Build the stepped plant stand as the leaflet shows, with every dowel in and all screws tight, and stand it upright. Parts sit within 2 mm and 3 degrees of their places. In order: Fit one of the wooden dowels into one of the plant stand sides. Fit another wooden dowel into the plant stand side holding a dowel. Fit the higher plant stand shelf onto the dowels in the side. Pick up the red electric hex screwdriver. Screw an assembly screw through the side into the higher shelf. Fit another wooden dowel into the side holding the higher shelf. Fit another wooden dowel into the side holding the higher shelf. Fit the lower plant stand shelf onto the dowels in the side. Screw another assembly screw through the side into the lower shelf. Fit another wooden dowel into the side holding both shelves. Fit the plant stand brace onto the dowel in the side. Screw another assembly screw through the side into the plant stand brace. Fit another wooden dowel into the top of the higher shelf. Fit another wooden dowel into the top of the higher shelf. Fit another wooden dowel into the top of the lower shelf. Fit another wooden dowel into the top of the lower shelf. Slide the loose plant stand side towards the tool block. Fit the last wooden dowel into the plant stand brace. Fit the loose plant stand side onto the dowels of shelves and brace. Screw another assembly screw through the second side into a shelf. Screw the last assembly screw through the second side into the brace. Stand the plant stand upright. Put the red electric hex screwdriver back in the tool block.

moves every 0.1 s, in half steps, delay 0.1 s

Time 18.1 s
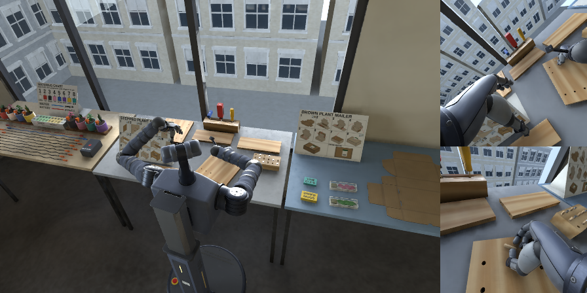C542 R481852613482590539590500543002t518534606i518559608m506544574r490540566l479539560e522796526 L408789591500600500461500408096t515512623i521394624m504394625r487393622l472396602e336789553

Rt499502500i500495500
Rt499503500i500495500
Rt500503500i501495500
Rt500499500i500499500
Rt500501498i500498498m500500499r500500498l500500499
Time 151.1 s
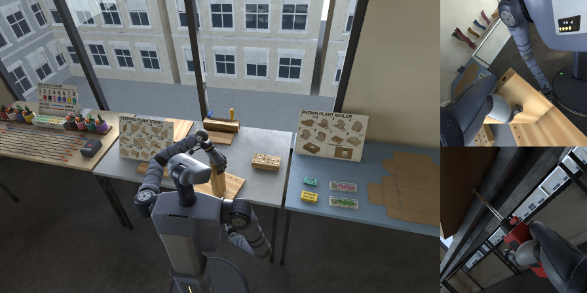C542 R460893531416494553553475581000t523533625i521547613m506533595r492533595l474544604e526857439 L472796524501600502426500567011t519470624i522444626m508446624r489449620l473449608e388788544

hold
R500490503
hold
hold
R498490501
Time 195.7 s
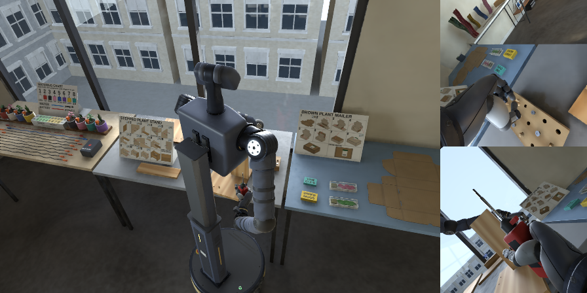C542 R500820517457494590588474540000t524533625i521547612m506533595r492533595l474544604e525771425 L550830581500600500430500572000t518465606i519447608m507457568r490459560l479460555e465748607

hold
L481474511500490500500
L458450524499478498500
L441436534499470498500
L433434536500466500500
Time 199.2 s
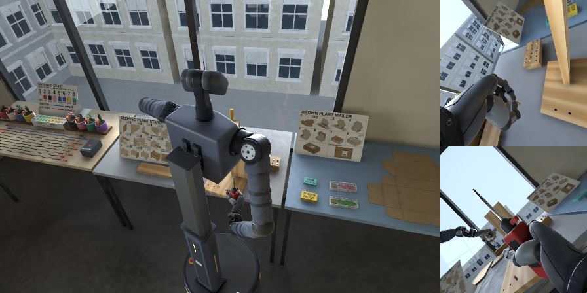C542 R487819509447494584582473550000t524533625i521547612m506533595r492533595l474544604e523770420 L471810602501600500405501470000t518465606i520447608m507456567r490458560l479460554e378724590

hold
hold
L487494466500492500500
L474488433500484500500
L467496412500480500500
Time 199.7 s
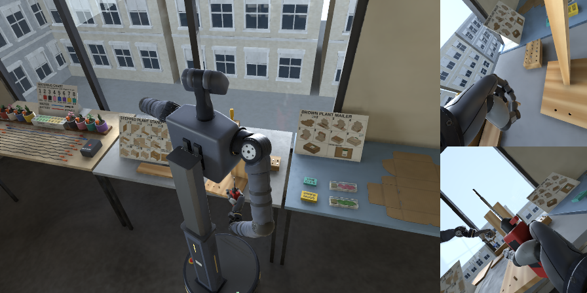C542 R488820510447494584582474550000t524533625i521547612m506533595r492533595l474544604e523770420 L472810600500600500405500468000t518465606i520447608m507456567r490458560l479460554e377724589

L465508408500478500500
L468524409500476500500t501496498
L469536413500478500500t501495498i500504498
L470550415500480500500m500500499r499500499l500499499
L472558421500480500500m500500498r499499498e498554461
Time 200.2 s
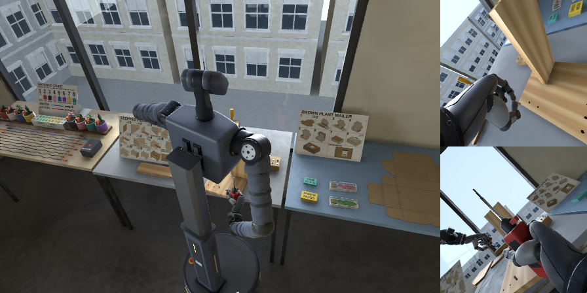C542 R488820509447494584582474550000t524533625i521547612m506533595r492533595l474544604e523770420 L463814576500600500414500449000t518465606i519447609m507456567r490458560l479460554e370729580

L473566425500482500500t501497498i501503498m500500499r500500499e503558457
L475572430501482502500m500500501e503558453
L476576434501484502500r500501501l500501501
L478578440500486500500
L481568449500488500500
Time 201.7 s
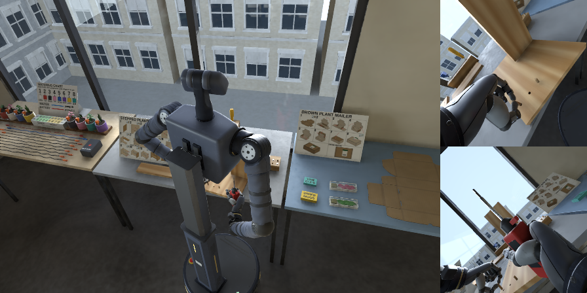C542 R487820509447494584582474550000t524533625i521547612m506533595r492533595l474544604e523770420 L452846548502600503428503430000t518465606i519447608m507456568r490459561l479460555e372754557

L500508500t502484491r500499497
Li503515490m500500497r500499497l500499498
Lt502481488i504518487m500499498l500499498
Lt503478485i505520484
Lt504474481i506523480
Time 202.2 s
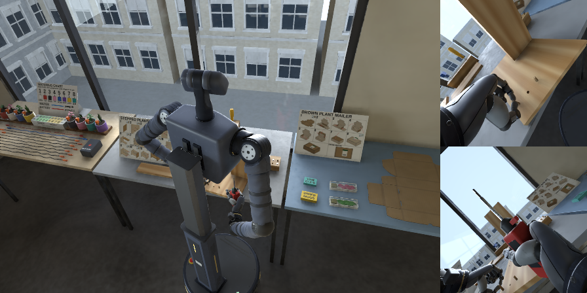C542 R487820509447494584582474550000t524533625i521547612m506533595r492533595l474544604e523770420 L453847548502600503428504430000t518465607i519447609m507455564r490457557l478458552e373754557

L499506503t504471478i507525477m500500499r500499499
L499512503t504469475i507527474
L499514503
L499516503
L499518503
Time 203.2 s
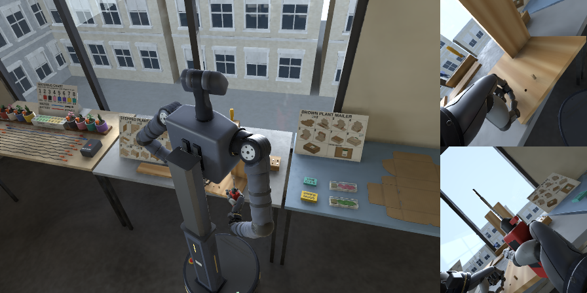C542 R487820509447494584582474550000t524533625i521547612m506533595r492533595l474544604e523770421 L452850548503600503428504430000t518463605i519445607m507455563r490457556l478458551e374755556

hold
hold
Li508530473
hold
hold
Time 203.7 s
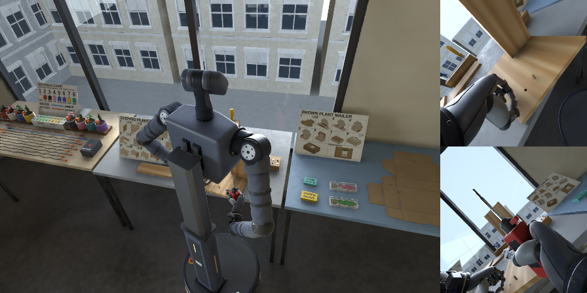C542 R487820509447494584582474550000t524533625i521547612m506533595r492533595l474544604e523770420 L452850548502600503428503430000t518462606i519444608m507455563r490457556l478458551e373755556

L501498504t502484490i504518489
L501496504t501500500i500501500
L501492504t500501500i500498500
L501486502t500502499i500496499
L500476500t500503499i500494500
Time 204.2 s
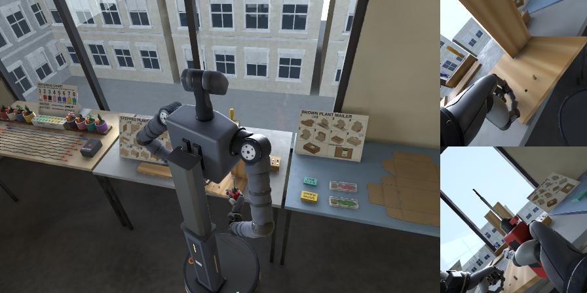C542 R487820509447494584582474550000t524533625i521547612m506533595r492533595l474544604e523770420 L452849549502600503428503430000t518464607i519444608m507455563r490457556l478458551e373754557

L499470498t500507500i499492500m500501503r500501502l500501501
L500480500t500506500i499494500m500501507r500502505l501502505
L500494500m500502507r500501504l500501503
Lt500501500i500500499m499501507r500503504l501502504
Lm499500505r500502504l501502503
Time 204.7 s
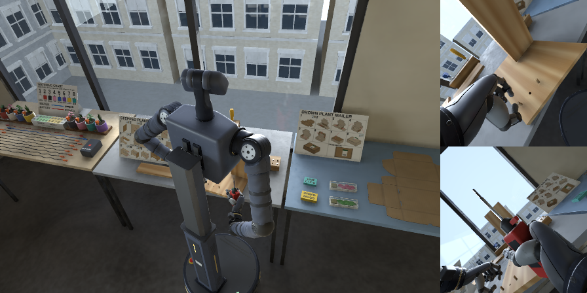C542 R487820509447494584582474550000t524533625i521547612m506533595r492533595l474544604e523770420 L452844549502600503428503430009t518470606i518436608m507457569r490458560l478460555e372752558

Li499500500r500500503l500500502
Lt500505506i499492505m500499506
Lt500524515i497471509m499488525r499499513l500500506
Lt499548512i498453506m498454541r497478543l500495530
Lt495558496i503447495m498422531r494438549l495463547
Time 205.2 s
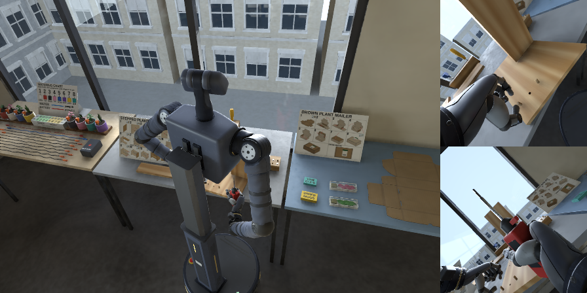C542 R487820509447494584582474550000t524533625i521547612m506533595r492533595l474544604e523770420 L452844549502600503428503430032t518483617i516419616m505453588r490460570l478461560e372753558

Lt496544487m499424510r497413528l491421527
Lt496523486i504480491r500429502l493422501
Lt501507493i503492496m500482493r503470492
Lt502502497r502489493
L500496506t502497503i501503503m500503503r500503503l501501501
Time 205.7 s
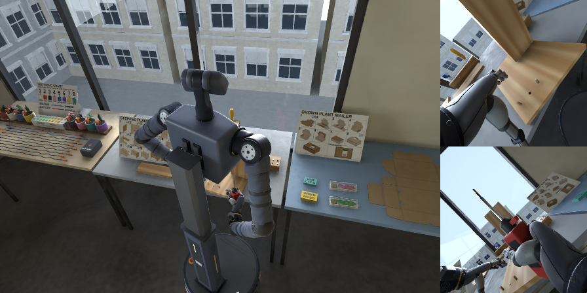C542 R487820509447494584582474550000t524533625i521547612m506533595r492533595l474544604e523770420 L452844548502600503428503430096t514536607i520371607m504370608r488375608l471380589e372753558

L504484530500496500500t501492507i500509508m500509508r500502503
L506472561500492500500i500502501m500501500r500503503l500500501
L507466584500488500500t500482510i500509505m500505502r500503503l500500501
L508462594498488501500t500498501i500504503m500504503r500503503l500501501e501466546
L509464598498488501500i500502503m500503504e506466549
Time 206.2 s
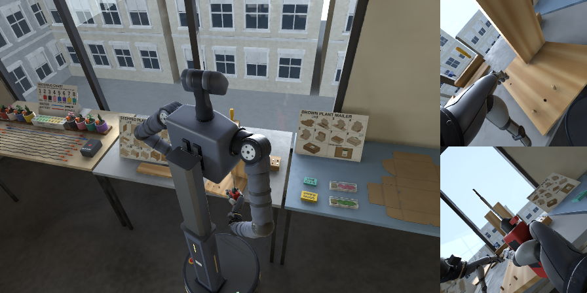C542 R487820509447494584582474550000t524533625i521547612m506533595r492533595l474544604e523770420 L454838563502600503433503426096t515523616i521378613m504376612r488377611l471381591e371746566

L510468600500486500500t500505497i500500501m500502503e506468542
L510472600500486500500t500502500i500500501
L509474602500486500500m500501501
L509480602500486500500t500500501m500501501
L509484604500486500500t500486506i500510504m500506502
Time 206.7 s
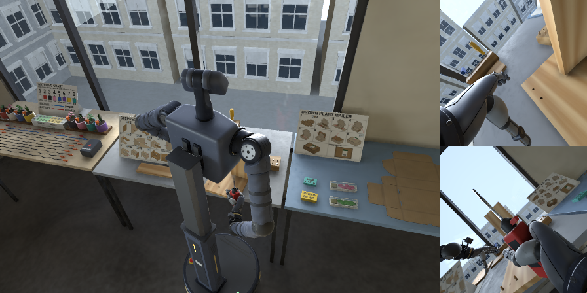C542 R487820509447494584582474550000t524533625i521547612m506533595r492533595l474544604e523770421 L456830590501600502443502418096t515527615i521380615m504379616r488379613l471383592e373739575

L511488604500486500500t500500499i500501500m500501501
L511494604498488501500m500499500
L509500604498488501500m500497499
L509502604500486500500e532506527
L509506604500486500500t500501500e539510527
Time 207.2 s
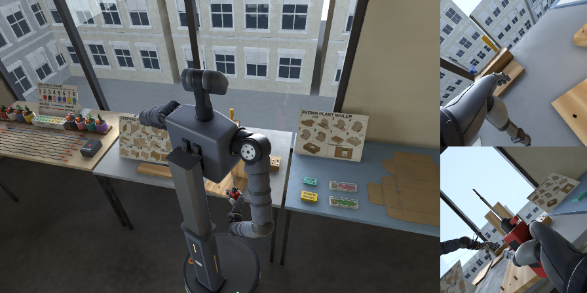C542 R487820509447494584582474550000t524533625i521547612m506533595r492533595l474544604e523770420 L458829618501600500454501411096t515526615i521381616m504380617r488379613l471383592e379739582

L509512604501486502500i500499500e544514524
L509516602501486502500e549520522
L510522600500486500500e556522522
L510526600500486500500e564522521
L509528598502488499500e572522520
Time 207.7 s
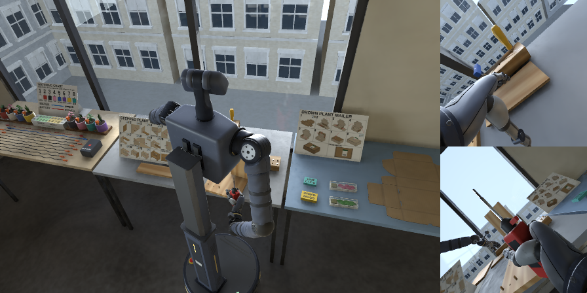C542 R487820509447494584582474550000t524533625i521547612m506533595r492533595l474544604e523770420 L461833646500600499466500406096t515526615i521380616m504380616r488379613l471383592e394744589

L509526584503490501500
L506522563501490502500
L503512535
L499504511502498499500
hold
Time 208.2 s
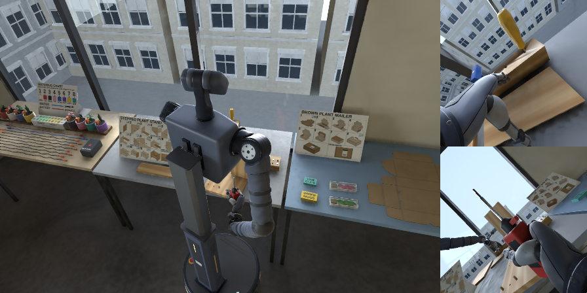C542 R488820509447494584582474550000t524533625i521547612m506533595r492533595l474544604e523770420 L463839663500600499473499404096t515526615i521380616m504380616r488379613l471383592e407747592

hold
hold
hold
L500522500
L500542500
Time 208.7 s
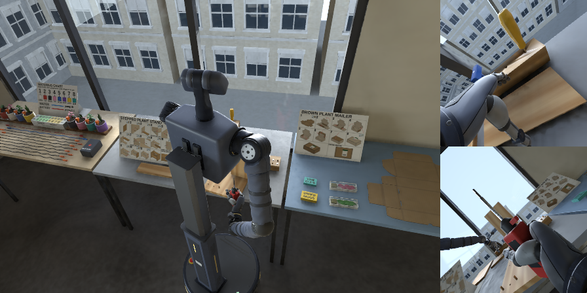C542 R487820509447494584582474550000t524533625i521547612m506533595r492533595l474544604e523770421 L462839663500600500473500404096t515526615i521380616m504380616r488379613l471383592e408748591

L501548497
L502544499
L500540500
L500532500
L500518500
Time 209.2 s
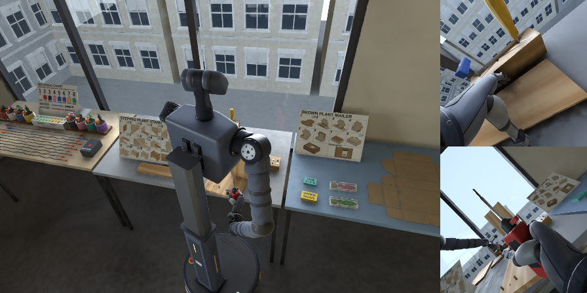C542 R487820509447494584582474550000t524533625i521547612m506533595r492533595l474544604e523770420 L462851663500600500473500404096t515526615i521380616m504380616r488379613l471383592e417754589

hold
hold
hold
Lt500497502i500506504m500504503r500505503l500504503
Lt500495503i500507504m500505503r500506504l500504504
Lt500495503i500507505m500505504r500506504
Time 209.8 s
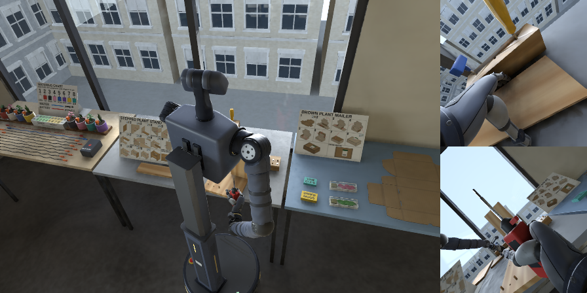C542 R487820509447494584582474550000t524533625i521547612m506533595r492533595l474544604e523770420 L462852663500600500473500404096t515525616i521382618m504381618r488381614l471385594e418754589

Li500507504m500505504r500505503l500504504
Li500501500m500505503r500505503l501505504
Lt500499500m500506503r500505503l501505504
Lt500497502m500506503r500505503l500504503
Lt500497502m500503502r500501500l500508505
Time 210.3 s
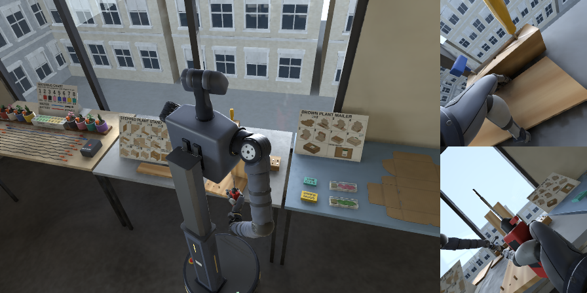C542 R487820509447494584582474550000t524533625i521547612m506533595r492533595l474544604e523770420 L462852663500600500473500404096t515520618i521387620m504389623r488389619l472391599e418754589

Lt500497502i500499500m500500499
Lt500495501i500501500m500502500r500502501l500502501
L500500500t500486504i500506503m500506501r500502501
Lt500478505i500511504m500510502r500504501
Lt500476505i500512504m500511502r500506502
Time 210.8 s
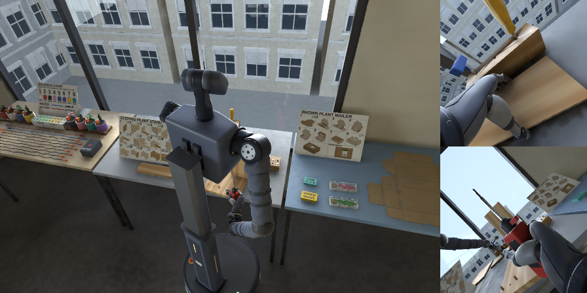C542 R487820509447494584582474550000t524533625i521547612m506533595r492533595l474544604e523770421 L462852663500600500473500404096t515517620i521388620m504389623r488389620l472396602e418754589

Lt500476504m500512502l500501501
Lt500476504r500506502
Lt500477504r500507502
Lt499478504i500512504m500513503r500508502
L501498502
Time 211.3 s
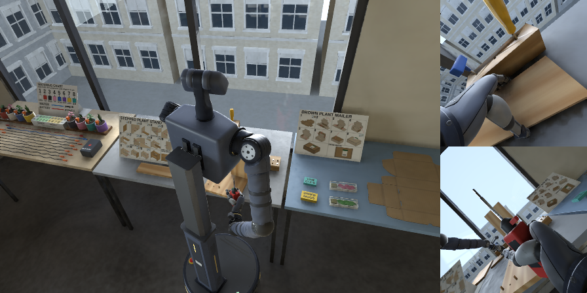C542 R487820509447494584582474550000t524533625i521547612m506533595r492533595l474544604e523770421 L462852663500600500473500404096t516515621i521389621m504389624r488389620l472397603e418754589

L501478502
L501456502
L498444501
L499448498t496478504r501507502
L499466498
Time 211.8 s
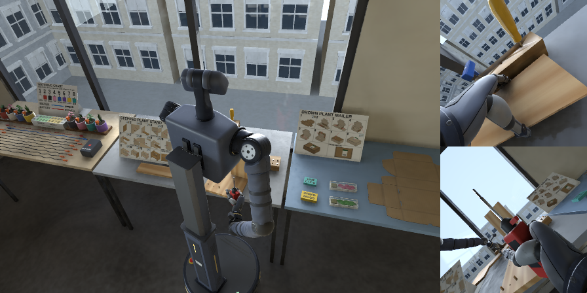C542 R487820510447494584582474550000t524533625i521547612m506533595r492533595l474544604e523770420 L462844663500600500473500404096t517515622i520388621m503389624r487390620l472397603e411751590

Lt495479503m501513502
hold
L501498502
hold
hold
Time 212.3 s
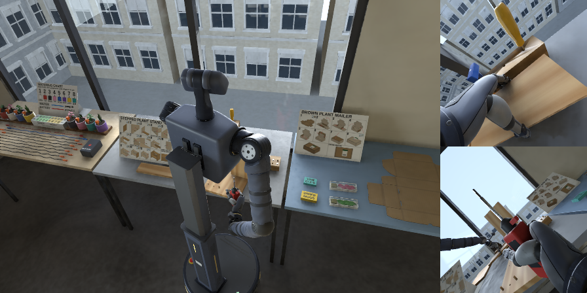C542 R487820510447494584582474550000t524533625i521547612m506533595r492533595l474544604e523770420 L462841663500600500473500404096t516515622i520388621m504389624r488390620l472397603e408749591

L503470491508508506500t494479503r501508502e476486504
L507442483518514509500e450478502
L507420477524518509500e438472497
L508412472527522510500e440470497
L510404473527522510500e447464499
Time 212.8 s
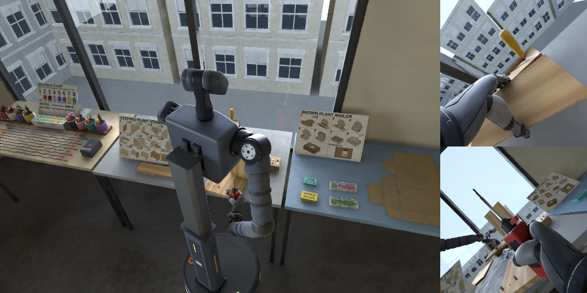C542 R487820509447494584582474550000t524533625i521547612m506533595r492533595l474544604e523770420 L464826659495598517460513409096t515515622i521388621m504389624r488389620l472397603e396744590

L510404473525522511500
L509404476527522512500t495480503
L508406474527522512500
L508410474525522511500
L508416474525522511500
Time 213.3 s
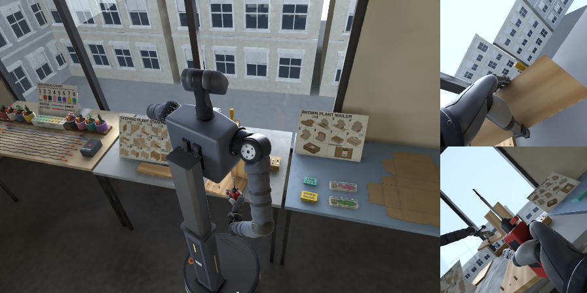C542 R487820509447494584582474550000t524533625i521547612m506533595r492533595l474544604e523770421 L466801653491590542441529424096t515515622i521388621m504389624r488389620l472397603e385734590

L508426474527522512500
L506434475527522512500
L506446475527522510500t494481503r501509503
L506458475527522510500e484480497
L506476475527520512500e489488497
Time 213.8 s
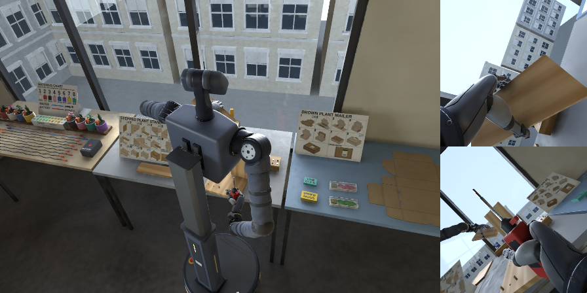C542 R487820509447494584582474550000t524533625i521547612m506533595r492533595l474544604e523770421 L468784647493576564424538447096t515516621i521389621m504389624r488390620l472397603e378728588

L507490477527520512500r500510503
L508504479522518510500
L505510484517514507500
L501508489509508503500
hold
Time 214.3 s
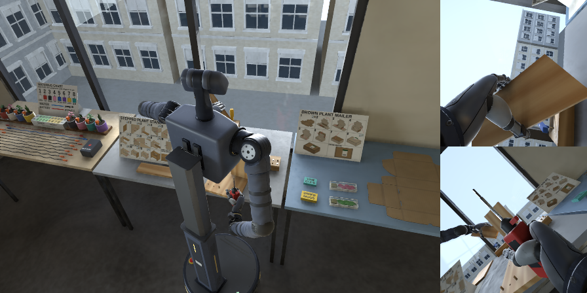C542 R487820509447494584582474550000t524533625i521547612m506533595r492533595l474544604e523770420 L470784643498563578415540465096t515516621i521389621m504390625r488390621l472397603e377728587

hold
L502498499
hold
Lt495481503r501511503 B492500503
B479500507
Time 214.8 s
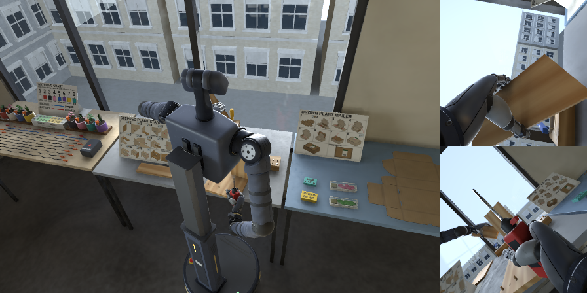C542 R487820509446494584582474551000t524533625i521547612m506533595r492533595l474544604e523770420 L468784643497563577415540465096t515516621i521389621m504390625r488390621l472397603e375729585

B465500508
B454500508
B446500512
B441500515
B440500517
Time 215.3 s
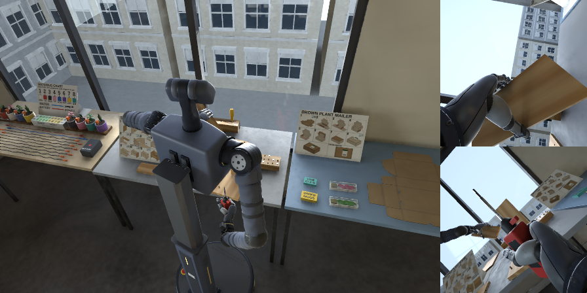C542 R470820489441494581579474556000t524533625i521547612m506533595r492533595l474544604e512770403 L444784621493563577418540460096t515516621i521389621m504390625r488390621l472397603e355728559

B443500517
B451500515
B461501512
B474501508
B488501504
